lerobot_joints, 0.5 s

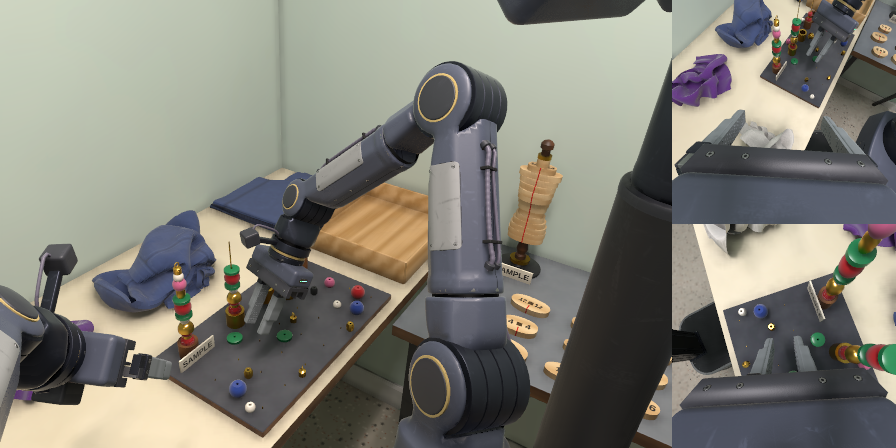R joints 40 20 13 107 11 47 76, 424 -315 876, 20 46 -87, 92 -40 0, 28. L joints -6 21 23 104 8 39 -56, 441 -32 1028, 18 -63 -76, -96 -27 0, 110. Torso joints 458. Camera 35 284 1489, 33 -80 -51, -91 -40 3
{"right_j1.pos": 40.3, "right_j2.pos": 20.3, "right_j3.pos": 13.0, "right_j4.pos": 106.7, "right_j5.pos": 10.7, "right_j6.pos": 47.2, "right_j7.pos": 76.2, "right_grip.pos": 26, "left_j1.pos": -5.7, "left_j2.pos": 20.7, "left_j3.pos": 22.7, "left_j4.pos": 104.2, "left_j5.pos": 8.0, "left_j6.pos": 38.7, "left_j7.pos": -55.8, "left_grip.pos": 100, "t1.pos": 457.7}

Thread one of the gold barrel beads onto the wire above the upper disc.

{"right_j1.pos": 38.3, "right_j2.pos": 21.7, "right_j3.pos": 13.8, "right_j4.pos": 112.1, "right_j5.pos": 10.3, "right_j6.pos": 41.6, "right_j7.pos": 75.2, "right_grip.pos": 26, "left_j1.pos": -5.7, "left_j2.pos": 20.7, "left_j3.pos": 22.7, "left_j4.pos": 104.3, "left_j5.pos": 8.0, "left_j6.pos": 38.7, "left_j7.pos": -55.8, "left_grip.pos": 100, "t1.pos": 457.7}
